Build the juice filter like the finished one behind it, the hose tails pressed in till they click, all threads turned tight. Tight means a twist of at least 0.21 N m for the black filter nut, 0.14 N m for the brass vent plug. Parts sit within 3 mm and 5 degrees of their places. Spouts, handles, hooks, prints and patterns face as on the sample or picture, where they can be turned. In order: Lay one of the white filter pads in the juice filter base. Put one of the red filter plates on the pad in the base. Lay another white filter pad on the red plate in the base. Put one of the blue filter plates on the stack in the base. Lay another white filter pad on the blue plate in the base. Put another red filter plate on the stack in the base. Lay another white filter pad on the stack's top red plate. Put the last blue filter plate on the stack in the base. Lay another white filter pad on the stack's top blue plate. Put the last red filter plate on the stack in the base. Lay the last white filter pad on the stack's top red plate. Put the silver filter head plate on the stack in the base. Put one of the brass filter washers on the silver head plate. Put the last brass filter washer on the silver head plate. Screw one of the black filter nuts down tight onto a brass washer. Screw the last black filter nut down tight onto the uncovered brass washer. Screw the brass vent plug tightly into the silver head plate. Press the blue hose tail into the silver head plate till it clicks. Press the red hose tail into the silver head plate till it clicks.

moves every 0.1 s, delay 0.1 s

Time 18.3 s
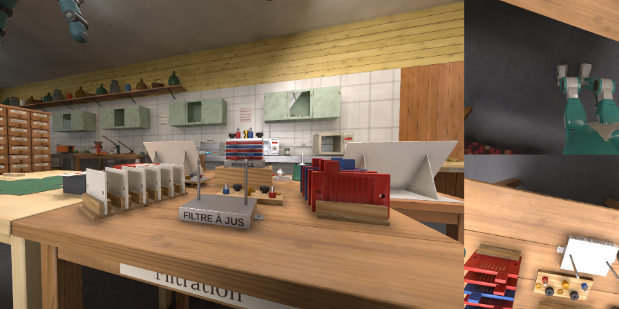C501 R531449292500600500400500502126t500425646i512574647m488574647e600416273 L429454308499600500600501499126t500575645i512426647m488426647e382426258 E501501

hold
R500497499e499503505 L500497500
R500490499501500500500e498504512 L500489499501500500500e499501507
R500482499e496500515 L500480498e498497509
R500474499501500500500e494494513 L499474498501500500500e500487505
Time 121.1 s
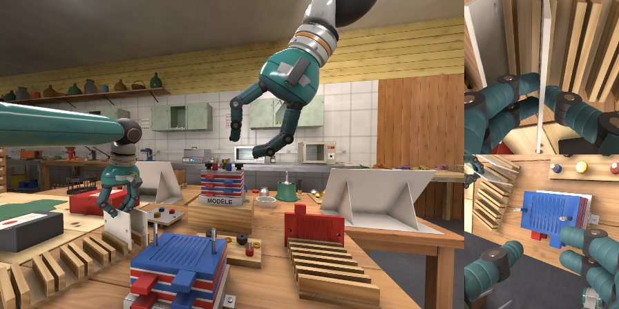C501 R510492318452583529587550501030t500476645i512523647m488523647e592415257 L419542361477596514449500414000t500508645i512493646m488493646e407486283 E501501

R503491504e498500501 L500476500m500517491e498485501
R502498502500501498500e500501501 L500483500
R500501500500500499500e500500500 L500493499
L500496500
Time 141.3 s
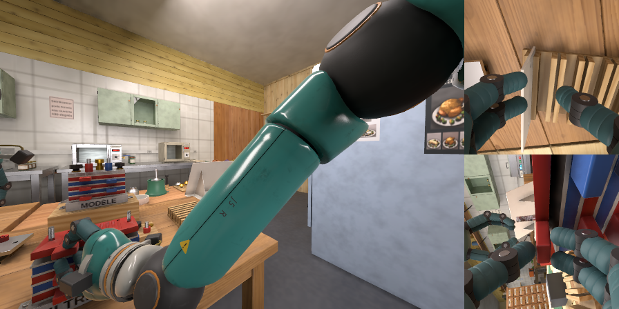C501 R432541313409513540511599492012t500486643i512515645m488515645e536477286 L374529323485599503534508406023t500521646i512480647m488480646e375450248 E501501

R516501490e510496503 L468514502491499507500
R516497489e511493503 L479508503495499504500
R515498490t500497501i500502501m500502500e510494503 L490505502498500502500
R512498492t500496502i500503501m500503501e508495503
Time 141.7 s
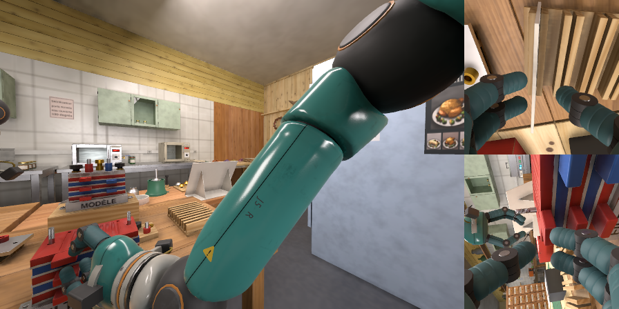C501 R439541309409513540511599491011t500486643i512515645m488515645e540475287 L362534323477597491534499406023t500521646i512480647m488480646e379454257 E501501

R507499495t500495502i500503501m500503501e505497502 L499500500
Re501499500
Rt500497501i500502501
hold
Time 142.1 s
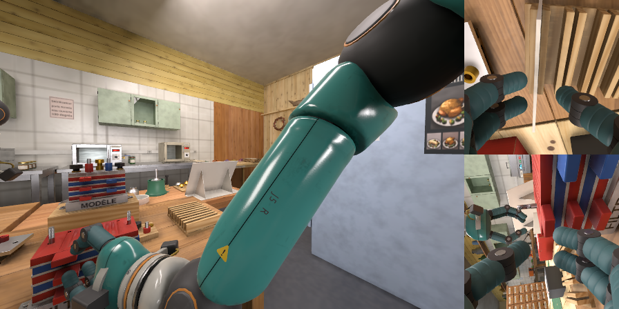C501 R442541308409513540511599492019t500482645i512518646m488518646e542474288 L361534324476597491534500406023t500521646i512480647m488480646e379454257 E501501

Rm500501500
hold
R502496501502499498500t500496500i500504500m500505500 L499502500
R504490502506498495500 L496507500500500501500
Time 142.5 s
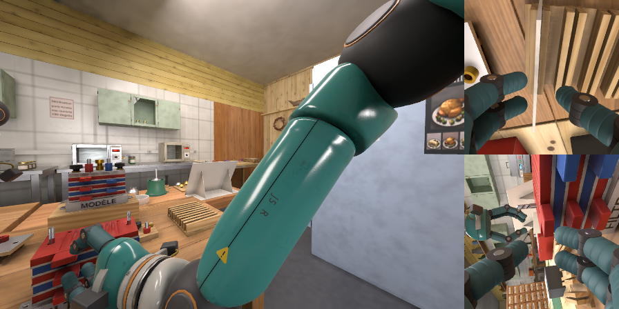C501 R442541308409513539511599492021t500480645i512519647m488519646e542474288 L361534324476597491534500406023t500521646i512480647m488480646e379454257 E501501

R508479505511497490500 L493512500t500495500i500505500m500504500
R513467509516495484500e499442493 L492517500
R517457513518494479500t500499500e501427486 L494518500500501500500t500499499i500501499m500500501
R518452516517493476500e511428482 L496516499t500494498i500505498m500504499
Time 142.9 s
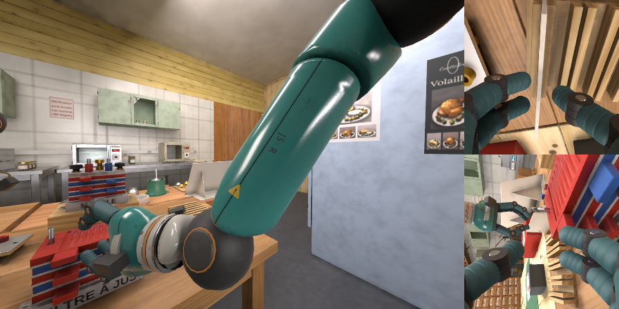C501 R446530310410523537529595511029t500476645i512523647m488523646e542459287 L359540324475596491534500406016t500517646i512484647m488483646e379456258 E501501

R519451517515493475500e515432477 L497510499t500497500i500504500m500503500
R520451517512493476500e515437472 Lt500497501m500505500
R519452517510494478500 Lt500498501i500503501m500504501
R519454516508494479500 L500500500t500496500i500505500m500505500
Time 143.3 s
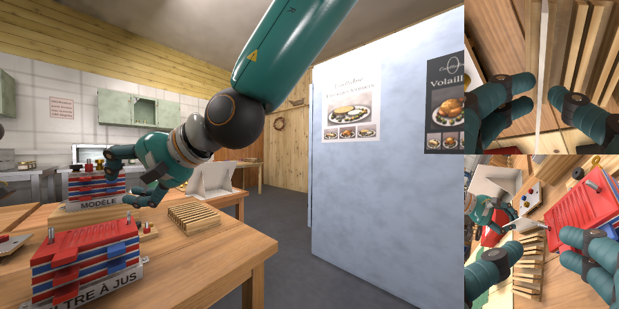C501 R455510318419546536557575534030t500476645i512523647m488523646e547430277 L358544323475596491533500406010t500514645i512487647m488486647e379458259 E501501

R519459515506494480500 Lt500495500i500505500m500505500
R520463514505494482500 Lt500495500i500505500m500506500
R520467513504493483500 L500496500t500495500i500505500m500505500
R521467512504492483500 L500491500t500496498i500504498m500503498
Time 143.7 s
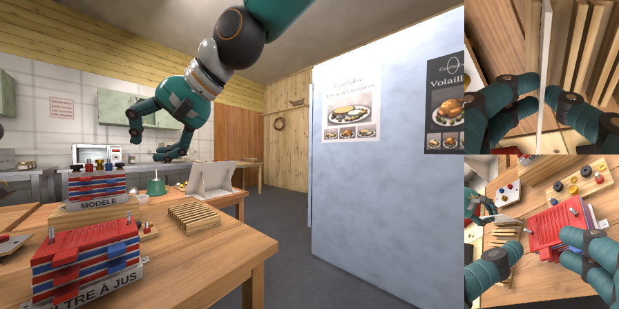C501 R463493324431563534571553546030t500476645i512523647m488523646e560420271 L358544323475596491533500406001t500510646i512491647m488491647e379458259 E501501

R519471509503492486500 L500483500t500487493i500510495m500510495
R515478505501493489500 L500476500t500480488i500516491m500516491
R509487502500495493500 L500475500t500478487i500517491m500517491
R504494501 L500481500i500518492
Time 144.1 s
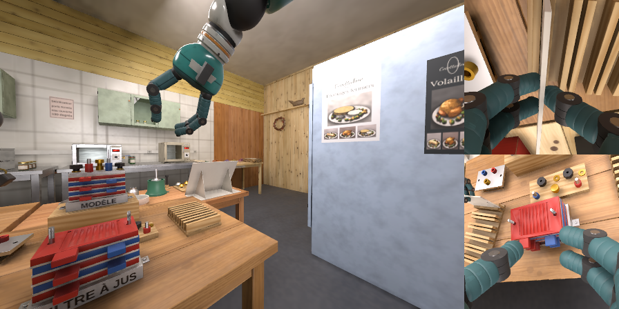C501 R471482328440575529574537556030t500476645i512523647m488523646e570423273 L358536323475596491533500406000t500508645i512493646m488493646e379456257 E501501

L500488500m500517492
R500501500 L500494500
Li500518491
hold
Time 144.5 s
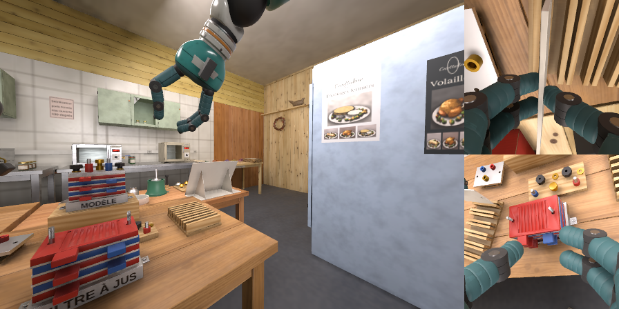C501 R471482328440575528574537557030t500476645i512523647m488523646e570424273 L358531323475596491533500406000t500508645i512493647m488493646e379454256 E501501

hold
L504499500502499503500
L509498501504498507500
L517496501506497512500
L523494502508496517500
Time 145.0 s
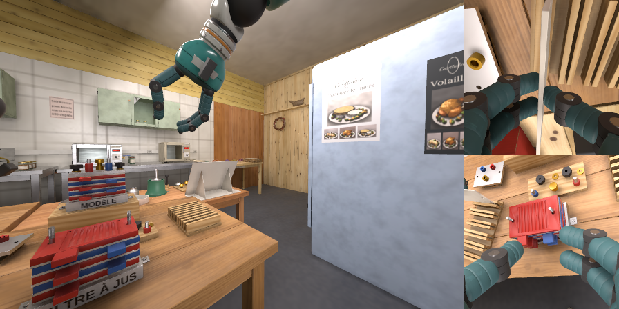C501 R471482328441575529574537557030t500476645i512523647m488523646e570423273 L359531324470595494534504406000t500508645i512493647m488492646e378453255 E501501

L527493502511495520500
L531493503513495521500
L533493503514493521500e516491517
L535492504515492521500
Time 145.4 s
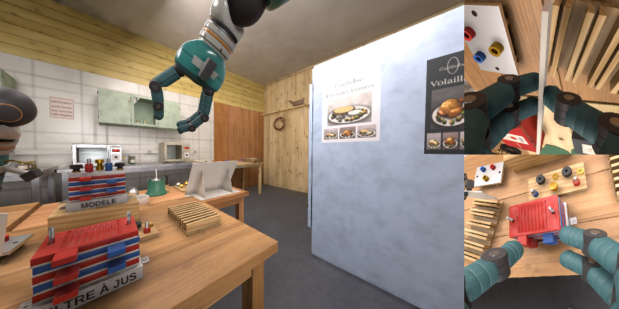C501 R471482328441575529574537557030t500476645i512523647m488523646e570423273 L370528325446584505535528411000t500508645i512493647m488492646e380449256 E501501

L537492504516492521500
L539493504518492520500
L541494504520492518500
L543495504522492517500
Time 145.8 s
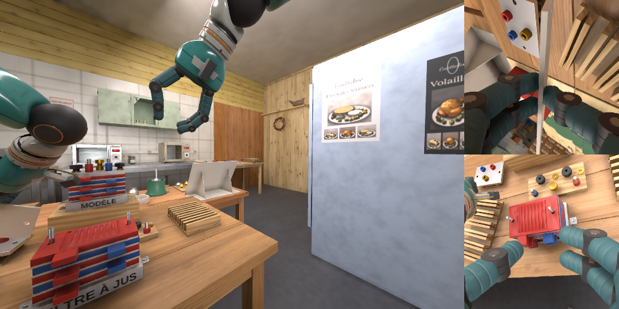C501 R471482328441575529574537557030t500476645i512523647m488523646e570424273 L383524327425564515531555423000t500508645i512493647m488492646e391448268 E501501

L545497504524494516500
R500500500 L547499503525496515500e551513533
L548502502526499513500e560508529
L548505501527503512500e567507525
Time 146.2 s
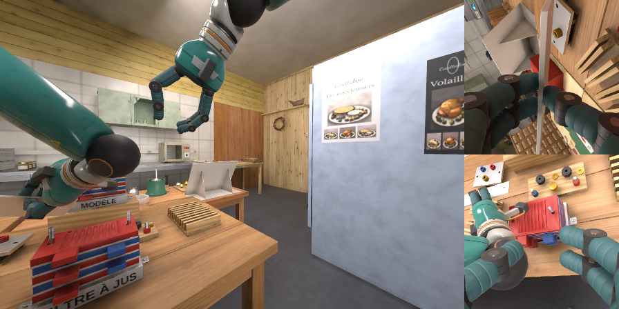C501 R471482328441575529574537557030t500476645i512523647m488523646e570424273 L402522328410537525521583449000t500508644i512493647m488492646e410453282 E501501

L545509500526507511500e565512519
L541515499523510510500e560520514
L536516499519513509500e552524508
L529518498515514508500e545524504
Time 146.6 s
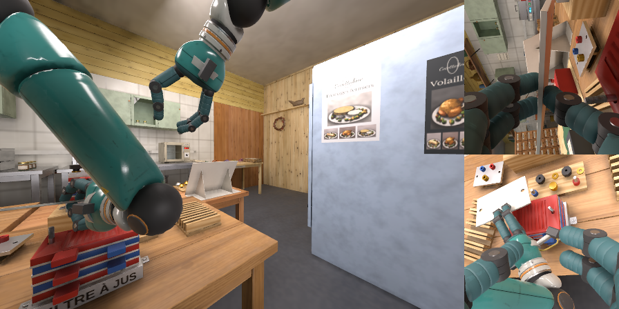C501 R471482328441575528574537557030t500476645i512523647m488523646e570423274 L424525329410506542501599488000t500508644i512493647m488492646e437458291 E501501

L521516498509511505500e534520501
L515513498504508503500t500480489i500518490e522514500
L507505499
L502504499500502501500
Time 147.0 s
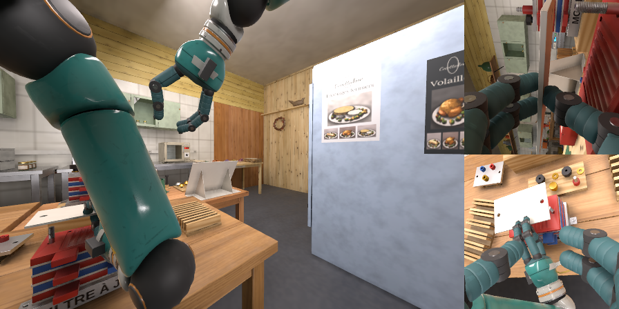C501 R471481327441575529574537557030t500476645i512523647m488523646e570423273 L435531328418492557492600503000t500508644i512493647m488492646e452466291 E501501

hold
hold
hold
L501502500501501499500
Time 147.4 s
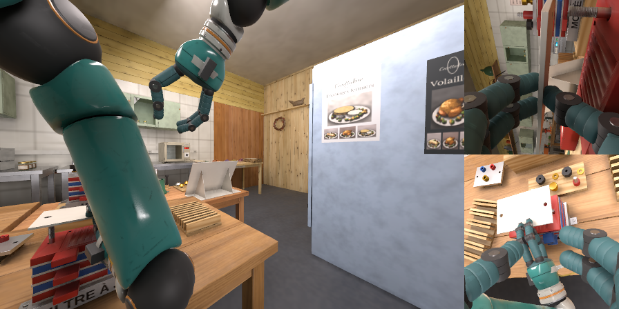C501 R471481328440575529574537557030t500476645i512523647m488523646e570423273 L435532328419491558491600504000t500508645i512493646m488492646e453467291 E501501

L503504500502502499500
L503506500502502499500
L502505500502501500500
L501504500
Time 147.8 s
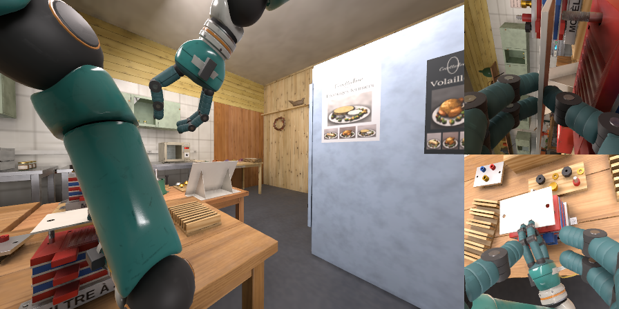C501 R471481328440575529574537557030t500476645i512523647m488523646e570423273 L436534328420491560493600506000t500508645i512493646m488492646e453469291 E501501

L500502500501501500500e504501499
hold
hold
hold
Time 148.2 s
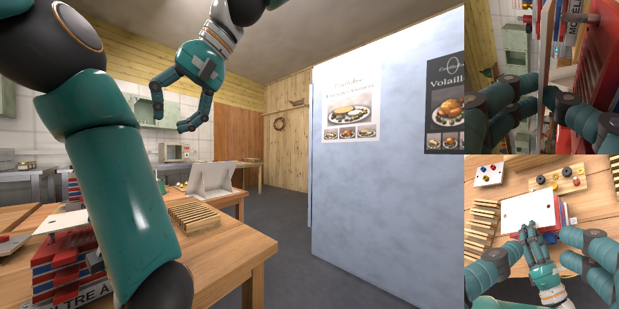C501 R471482327440575529574537557030t500476645i512523647m488523646e570424273 L436534328421490560493599508000t500508644i512493646m488492646e454470291 E501501

L500503500498499499500
L500504499496499498500
L501505499494500495500
L501505499493500494500
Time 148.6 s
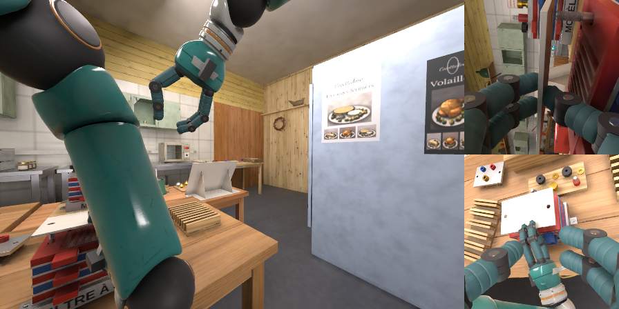C501 R471482328440575529574537557030t500476645i512523647m488523646e570424273 L436535328420494560495600504000t500507644i512493646m488492646e454469291 E501501

L500504499494500495500
L499503500495500496500
hold
L500500500499500499500
